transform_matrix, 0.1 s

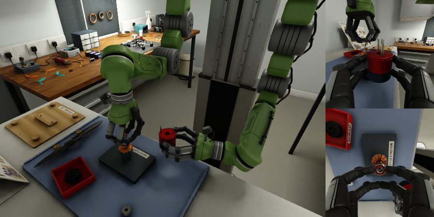R 469 -135 125, 0 0 -100, -100 -2 0, 21, tips 19 -18 131, 18 19 131, -18 6 130, -18 -6 130. L 369 -42 90, 29 -96 0, -96 -29 0, 50, tips 19 32 146, 18 -34 146, -18 -34 146, -18 33 145. Base. Camera 784 212 549, -69 -46 -56, -56 83 0
right matrix: 0.021 -1.000 -0.001 0.469 -1.000 -0.021 -0.001 -0.135 0.001 0.001 -1.000 0.125; gripper: 0.021; thumb: 0.019 -0.018 0.131; index: 0.018 0.019 0.131; middle: -0.018 0.006 0.130; ring: -0.018 -0.006 0.130
left matrix: 0.000 -0.956 0.292 0.369 -0.002 -0.292 -0.956 -0.042 1.000 0.000 -0.002 0.090; gripper: 0.050; thumb: 0.019 0.032 0.146; index: 0.018 -0.034 0.146; middle: -0.018 -0.034 0.146; ring: -0.018 0.033 0.145
base: 0.000 0.000 0.000

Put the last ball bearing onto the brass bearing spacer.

right matrix: 0.021 -1.000 -0.001 0.469 -1.000 -0.021 -0.001 -0.134 0.001 0.001 -1.000 0.123; gripper: 0.006; thumb: 0.019 -0.014 0.129; index: 0.018 0.013 0.128; middle: -0.018 0.002 0.128; ring: -0.018 -0.002 0.128
left matrix: 0.000 -0.956 0.292 0.369 -0.001 -0.292 -0.956 -0.042 1.000 0.000 -0.001 0.090; gripper: 0.035; thumb: 0.018 -0.009 0.126; index: 0.018 0.022 0.115; middle: -0.018 0.022 0.116; ring: -0.018 -0.022 0.114
